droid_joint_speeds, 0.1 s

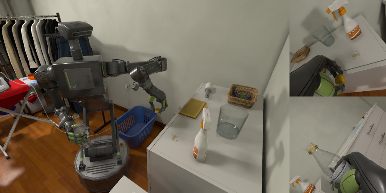R joints -9 1 -27 117 -149 14 -124, 424 60 46, 33 94 10, 94 -34 10, 25, tips 16 26 123, 21 71 124, 4 62 124, -12 64 121, -28 70 109. L joints 116 82 -106 123 61 -105 98, 391 445 104, 0 1 -100, -44 -90 -1, 21, tips 15 -27 124, 26 -63 126, 5 -64 125, -10 -43 56, -22 -42 51. Torso joints 343. Camera 1033 276 562, -86 13 -49, 17 99 -3

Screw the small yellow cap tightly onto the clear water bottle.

[0.00, 0.00, 0.00, 0.00, 0.00, 0.00, 0.00, 0.89, 0.000, 0.000, 0.000, 0.000, 0.000, 0.000, 0.000, 0.000, 0.000, -0.002, 0.015, 0.010, 0.000, 0.000, 0.000, -0.09, -0.80, 0.25, -0.04, 0.65, -0.59, 1.22, 0.93, 0.000, 0.000, 0.000, 0.000, 0.000, 0.000, 0.000, 0.000, 0.000, 0.000, 0.000, 0.000, 0.000, 0.000, 0.000, 0.000]
